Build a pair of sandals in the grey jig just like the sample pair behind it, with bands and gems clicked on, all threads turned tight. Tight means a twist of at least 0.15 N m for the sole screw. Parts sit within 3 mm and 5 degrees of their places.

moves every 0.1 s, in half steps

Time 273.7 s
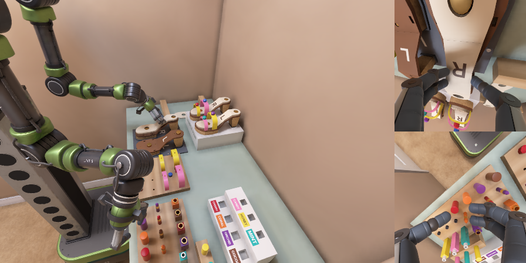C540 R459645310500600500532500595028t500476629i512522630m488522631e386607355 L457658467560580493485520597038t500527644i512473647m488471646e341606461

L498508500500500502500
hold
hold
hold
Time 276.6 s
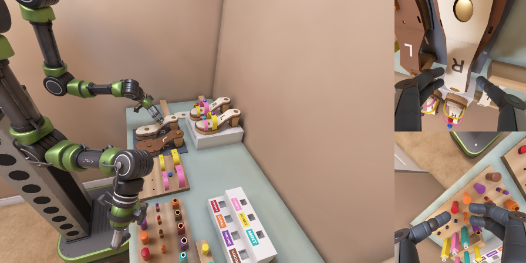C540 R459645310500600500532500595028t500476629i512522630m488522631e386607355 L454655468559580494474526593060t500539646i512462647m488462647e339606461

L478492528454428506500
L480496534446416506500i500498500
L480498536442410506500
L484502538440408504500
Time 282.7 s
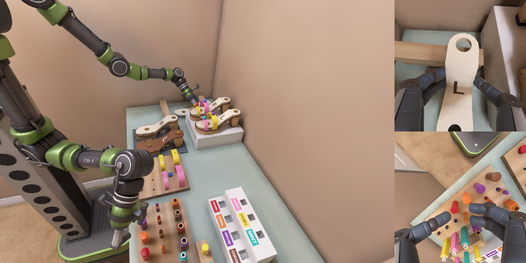C540 R459645310499600500532500595028t500476629i512522630m488522631e386607355 L509662517557581513522500402044t500530645i512469647m488470646e403589487

L486390486
L472378472
L458378456
L440396436
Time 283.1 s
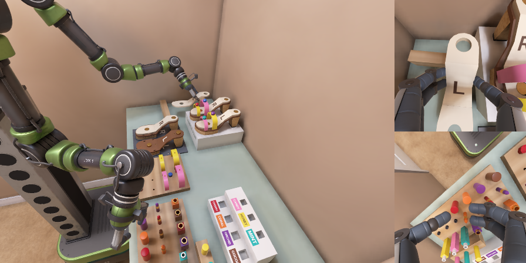C540 R459645310499600500532500595028t500476629i512522630m488522631e386607355 L505643512557581513522500402044t500530645i512469647m488470646e395595482

L426420418
L412450404
L405474396
L401490395
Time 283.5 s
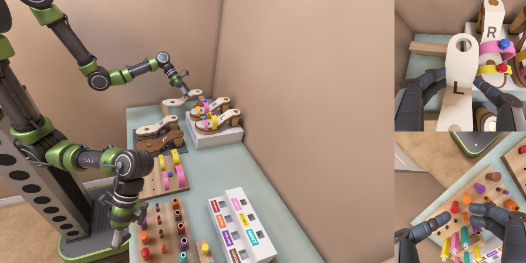C540 R459645310499600500532500595028t500476629i512522630m488522631e386607355 L491634497557581513522501402044t500530645i512469647m488470646e381602472

L401498391
L403502389
L409502386
L417502380500498502500
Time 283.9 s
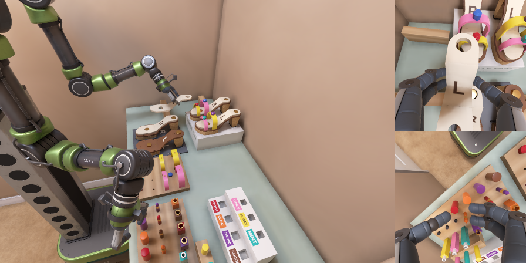C540 R459645310499600500532500595028t500476629i512522630m488522631e386607355 L476634479557581513522501402044t500530645i512469647m488470646e363607462

L427502376
L441502368498496502500
L455504364498496502500
L475506360498496504500
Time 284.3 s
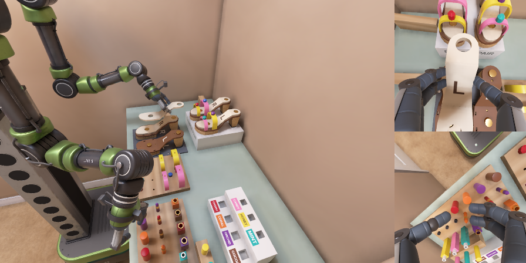C540 R459645310500600500532500595028t500476629i512522630m488522631e386607355 L467635458555582515525501403044t500530645i512469647m488471646e349607459

L491514360498494504500
L503540372498494504500
L507570390
L506594422498498502500
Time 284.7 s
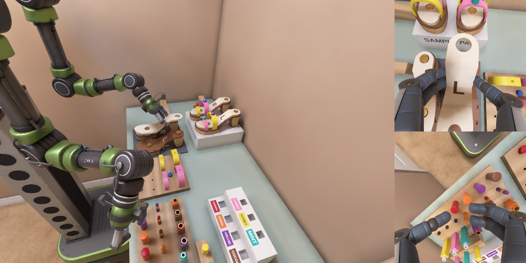C540 R459645310499600500532500595028t500476629i512522630m488522631e386607355 L467641438553583516528501404044t500530645i512469647m488471646e349607460

L504604450
L500590474
L498570488498500500500
L498542496
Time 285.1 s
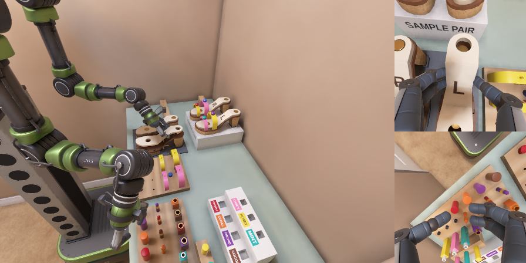C540 R459645310500600500532500595028t500476629i512522630m488522631e386607355 L468655434552584516528501404044t500530645i512469647m488471646e349607461

L498522500
hold
hold
hold
L502508500502498500500t500483496i500518496m500515496
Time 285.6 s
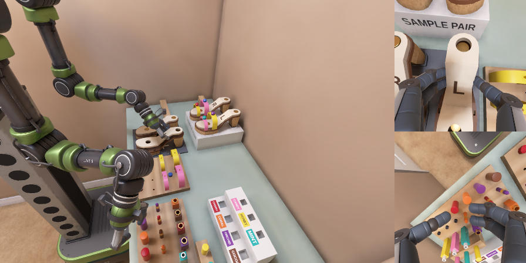C540 R459645310500600500532500595028t500476629i512522630m488522631e386607355 L468657434552584516528501404044t500530645i512469647m488471646e349607461

L504516500502496498500
L504520500502496498500
L502520500
hold
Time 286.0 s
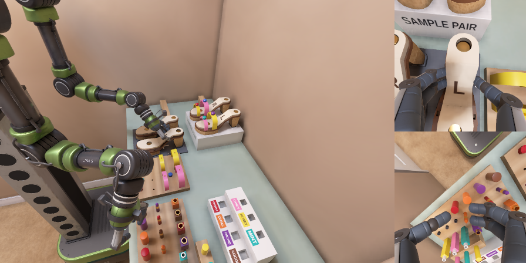C540 R459645310500600500532500595028t500476629i512522630m488522631e386607355 L468658434553583518530502405044t500531645i512470646m488471646e350607461

hold
Li500516496m500514496
hold
hold
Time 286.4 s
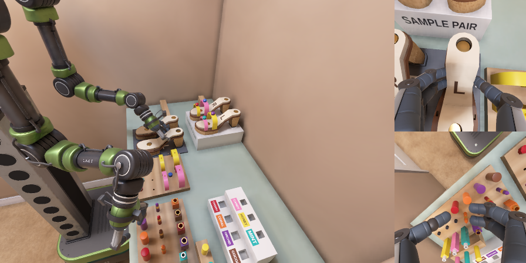C540 R459645310500600500532500595028t500476629i512522630m488522631e386607355 L468659434553583518530502405044t500531645i512470646m488471646e350607461

hold
L500502500500500500500
hold
hold
hold
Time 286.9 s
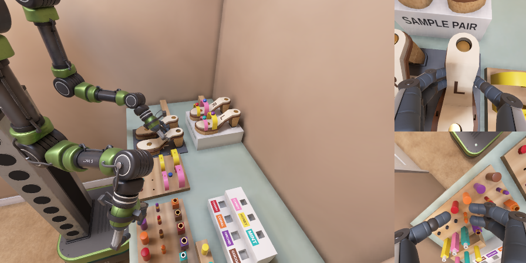C540 R459645310500600500532500595028t500476629i512522630m488522631e386607355 L468659434553583519530502405044t500531645i512470646m488471646e350607461

L500502500500500500500
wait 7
Lt500485497i500513498m500511497
Lt500494499i500505499m500504499
Lt500501500i500499500m500499500
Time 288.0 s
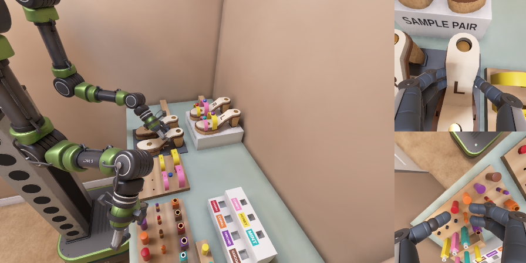C540 R459645310500600500532500595028t500476629i512522630m488522631e386607355 L468659434553582519530502405045t500532645i512469646m488471646e350607461

Lt500502500i500498500m500498500
Lt500503500i500497500m500497500
Lt500504500i500496500m500496500
Lt500504500i500496500m500495500
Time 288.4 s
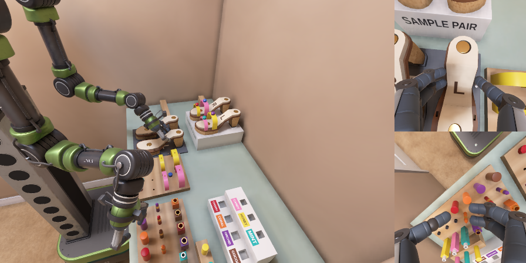C540 R459645310500600500532500595028t500476629i512522630m488522631e386607355 L468659434553583519530502405052t500536645i512466646m488467646e350607461

hold
hold
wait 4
L498502502498500502500
hold
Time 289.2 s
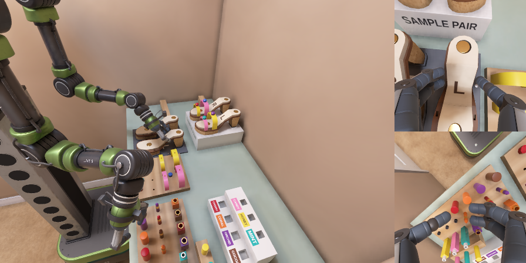C540 R459645310500600500532500595028t500476629i512522630m488522631e386607355 L468659434553583519530502405057t500538645i512464646m488464646e350607461

hold
hold
L490492498
L482480494500502500500
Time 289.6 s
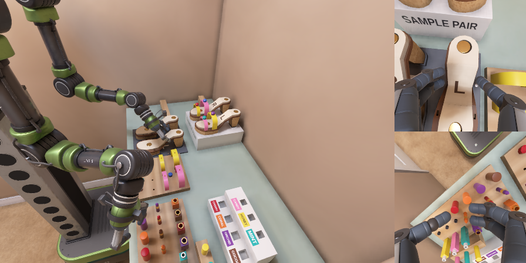C540 R459645310500600500532500595028t500476629i512522630m488522631e386607355 L468658434552583518530502405057t500538645i512464646m488464646e350607461

L474474488506512504500
L474474484514528508500
L476480478528550516500
L476484472538568524500t500496500i500504500m500504500
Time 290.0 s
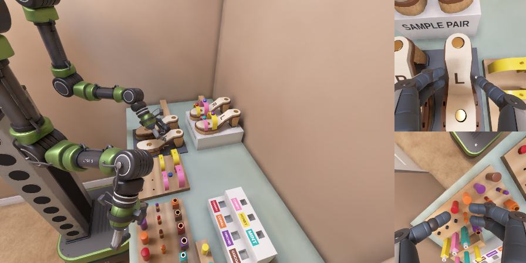C540 R459645310500600500532500595028t500476629i512522630m488522631e386607355 L464654431551584517514512402056t500537645i512464646m488464646e349607461

L476490468544582528500t500488500i500512500m500512500
L478492466546590530500t500488500
L490492462544592524500t500499500i500500501m500501500
L502490458542592518500t500495499i500504500m500504500
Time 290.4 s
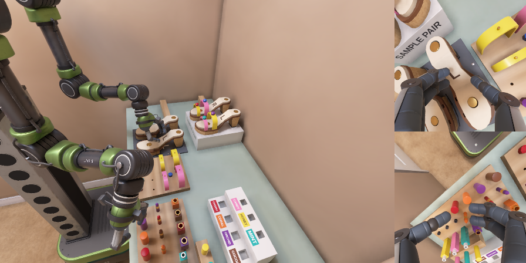C540 R459645310500600500532500595028t500476629i512522630m488522631e386607355 L461653425547587515464534413040t500529645i512472647m488473646e358607459

L512492450542596514500t500496500i500503500
L518494446542600510500t500495499m500503499
L522496442544604508500t500489497i500509498m500508498
L524498440542606504500t500498500i500501500m500501500
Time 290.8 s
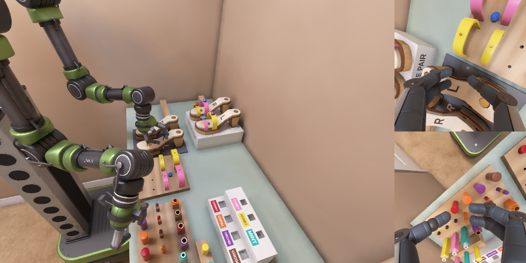C540 R459645310500600500532500595028t500476629i512522630m488522631e386607355 L464652417550586509424548456024t500520644i512479646m488479645e370606454

L526500440542606500500t500493499i500505499m500506500
L528502442542606498500t500505502i500498501m500498501
L528504444542606496500m500498501
L524504446542606498500
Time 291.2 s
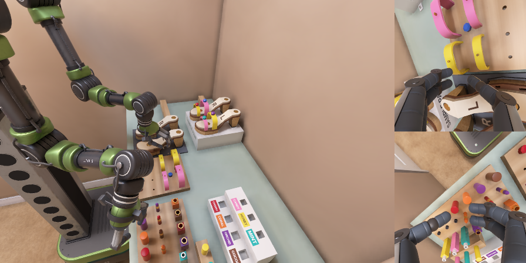C540 R459645310500600500532500595028t500476629i512522630m488522631e386607355 L469652407553585499417553516028t500523645i512478646m488478646e378603447

L516504454542606500500
L508504462544606504500
L496506472546604508500
L488506482548602514500
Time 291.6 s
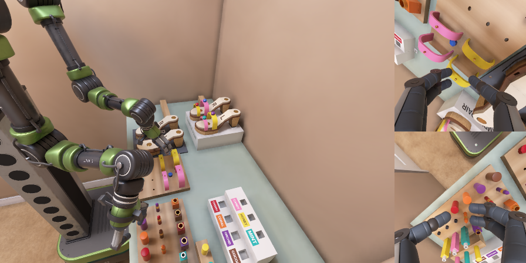C540 R459645310499600500532500595028t500476629i512522630m488522631e386607355 L470652401548587490442540571029t500524646i512477646m488478647e382601442

L480506490550602518500
L476504496550600522500
L474502498550602524500
L476498500546602524500
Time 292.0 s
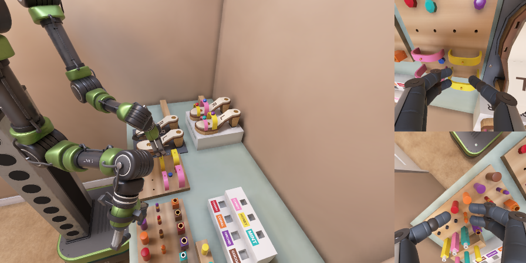C540 R459645310499600500532500595028t500476629i512522630m488522631e386607355 L467653400531595492488512599029t500524646i512477646m488478647e382600439

L480498502542604526500
L482498504536606526500
L486500506532606526500
L488502506526606526500
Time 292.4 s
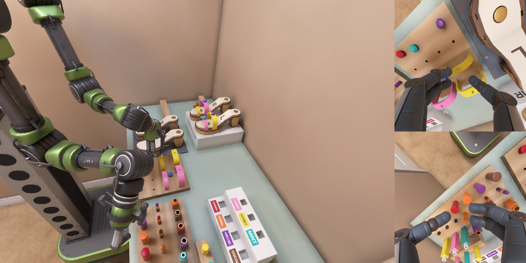C540 R459645310499600501532500595028t500476629i512522630m488522631e386607355 L464652400514599498545495589029t500524646i512477646m488478647e381601439

L496504504520604524500
L504506498512600520500
L512508492506594516500
L514510488500586512500
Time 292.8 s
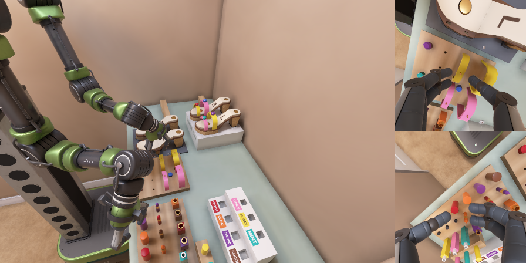C540 R459645310500600500532500595028t500476629i512522630m488522631e386607355 L464653400502600501585497552029t500524646i512477646m488478647e379602441

L512516492500566508500
L508518494498544504500
L502516498
L500510500
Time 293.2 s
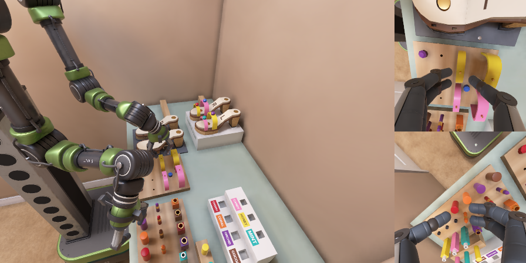C540 R459645310500600500532500595028t500476629i512522630m488522631e386607355 L466656399500600500595500530029t500524646i512477646m488478647e379602443

hold
hold
hold
L498512500
L498524500
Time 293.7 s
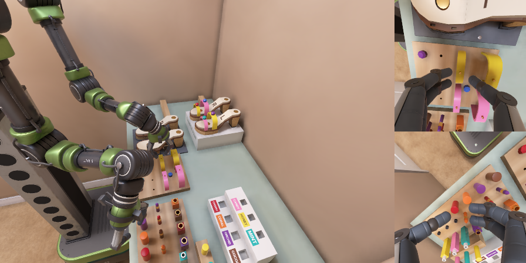C540 R459645310500600500532500595028t500476629i512522630m488522631e386607355 L466657399500600500596500529029t500524646i512477646m488478647e378602443

L498536500
L498542500
L498538500
L498530500
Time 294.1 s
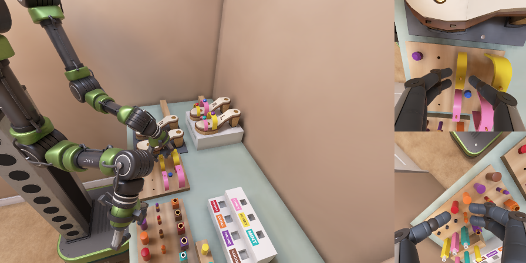C540 R459645310500600500532500595028t500476629i512522630m488522631e386607355 L466663399500600500596500529029t500524646i512477646m488478647e378602443

L498518500
hold
hold
Lt500496500i500504500m500504500
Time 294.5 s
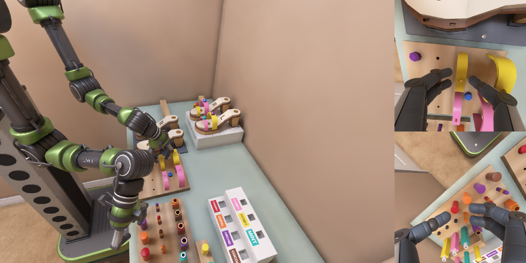C540 R459645310500600500532500595028t500476629i512522630m488522631e386607355 L466664398500600500596500530029t500524646i512477646m488478647e378602443

Lt500488500i500511500m500511500
Lt500498500i500501500m500501500
Lt500493497i500506498m500506498
Lt500499500i500505500m500501500
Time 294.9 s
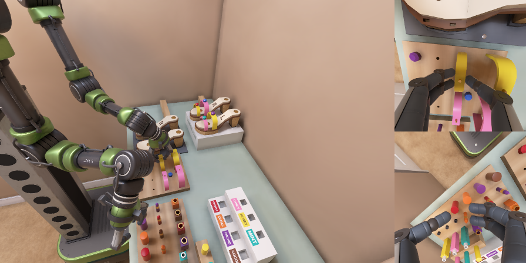C540 R459645310499600500532500595028t500476629i512522630m488522631e386607355 L466664398500600500596500530016t500516645i512484646m488484646e378602443

Lt500501500i500504500m500499500
Lt500498499i500501499m500502499
Lt500490496i500504498m500507498
Lt500483493i500509496m500512496
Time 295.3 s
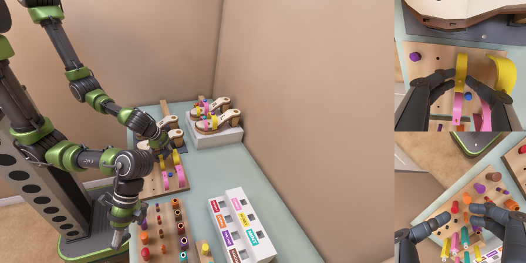C540 R459645310500600500532500595028t500476629i512522630m488522631e386607355 L465664399500600500596500530014t500515644i512485646m488484646e378602443

Li500510496
Li500512495m500512495
hold
Li500512496
Lm500512496
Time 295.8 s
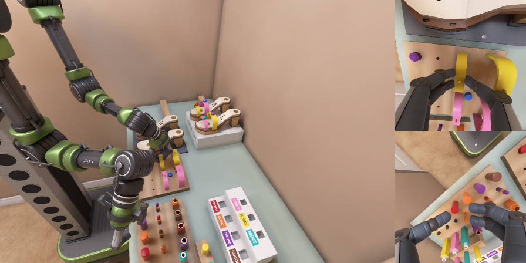C540 R459645310500600500532500595028t500476629i512522630m488522631e386607355 L465664399500600500596500530013t500514644i512485646m488485646e378602443

hold
hold
L500488500
L498472502
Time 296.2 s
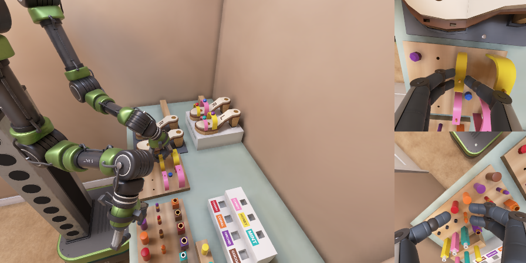C540 R459645310499600500532500595028t500476629i512522630m488522631e386607355 L466663398500600500596500529013t500514644i512485646m488485646e378602443

L494450510
L484438524
L466440554
L446450584
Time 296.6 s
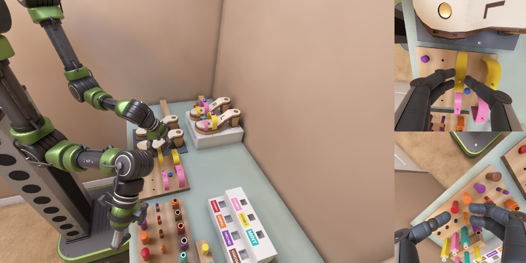C540 R459645310499600501532500595028t500476629i512522630m488522631e386607355 L463654403500600500596500530013t500514644i512485646m488485646e376603445

L431466608
L423480622
L421492626
L421498626
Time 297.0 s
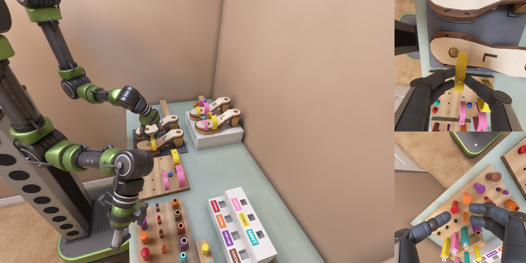C540 R459645310499600501532500595028t500476629i512522630m488522631e386607355 L451650422500600500596500530013t500514644i512485646m488485646e361607456

L421502626
L421502626
L421504626
L423506622
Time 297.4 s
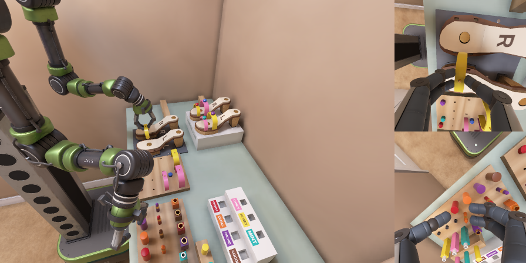C540 R459645310500600501532500595028t500476629i512522630m488522631e386607355 L439650443500600499596500529013t500514644i512485646m488485646e343606464

L433512606
L444516586
L464522554
L480526530
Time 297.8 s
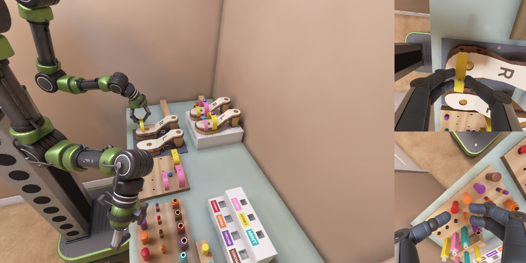C540 R459645310500600500532500595028t500476629i512522630m488522631e386607355 L430653456500600500596500529013t500514644i512485646m488485646e329603464

L492522510
L498514504
hold
hold
hold
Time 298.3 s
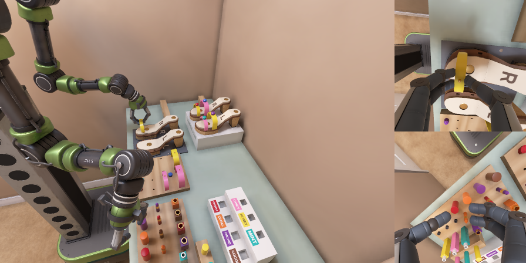C540 R459645310500600500532500595028t500476629i512522630m488522631e386607355 L430655457500600500596500530013t500514644i512485646m488485646e328603463

L502510500498500506500
L506516498498498512500t500487495i500512495m500513495
L506522498498498512500
L504524500498500508500
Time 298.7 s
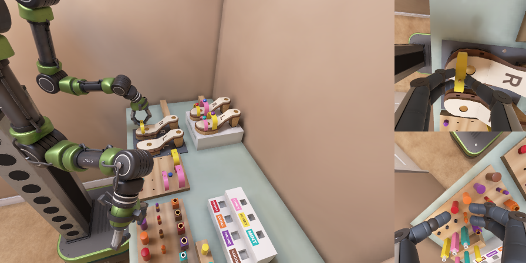C540 R459645310500600500532500595028t500476629i512522630m488522631e386607355 L430657456495600499595505530013t500515644i512485646m488485646e331604463

L500524500
L500520500
hold
hold
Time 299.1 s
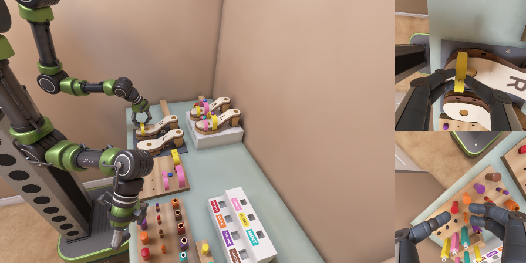C540 R459645310500600500532500595028t500476629i512522630m488522631e386607355 L431660456494600498595506530013t500515644i512485646m488485646e332604462

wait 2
Lt500493498i500506498m500506498
Lt500501500i500501500m500501500
Lt500501500i500499500m500499500
Lt500503500i500497500m500497500
Lt500503500m500497500
Li500498500
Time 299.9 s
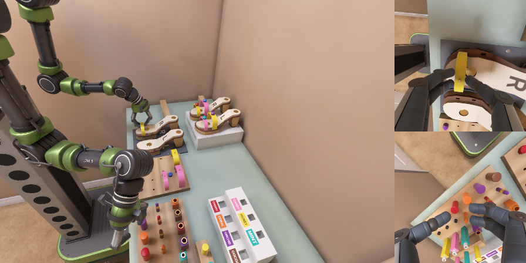C540 R459645310500600500532500595028t500476629i512522630m488522631e386607355 L431660456494600498595506530019t500518645i512482646m488482646e332604462

Lt500502500m500498500
Lt500502500i500498500
L498498500t500502501
L496488500502500496500t500502501m500499500
L496482500502500492500
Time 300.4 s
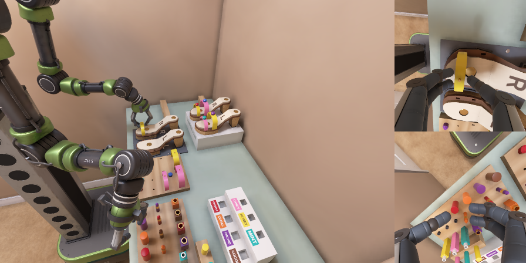C540 R459645310500600500532500595028t500476629i512522630m488522631e386607355 L431659456494600499595506530024t500521645i512480646m488480646e331604462

L494482500502500488500
L494486500502500488500
hold
L498498500
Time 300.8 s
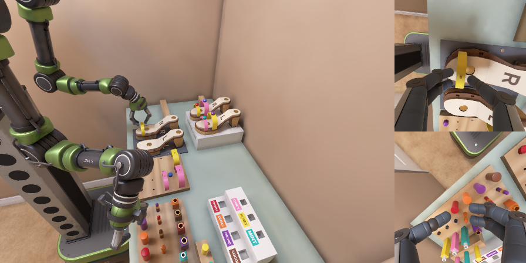C540 R459645310500600500532500595028t500476629i512522630m488522631e386607355 L430656457500600500595500530025t500522646i512480646m488479646e328603463

hold
Lt500495500i500504500m500505500
hold
Lt500495500i500504500
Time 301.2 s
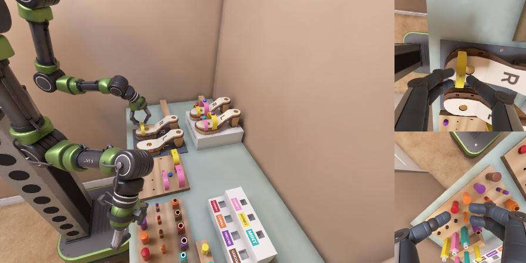C540 R459645310500600500532500595028t500476629i512522630m488522631e386607355 L430656456501600500595499530019t500518646i512482646m488483646e327603463

Lt500495500i500504500m500505500
Lt500495500i500504500m500505500
Lt500495500i500504500m500505500
Lt500497500i500504500
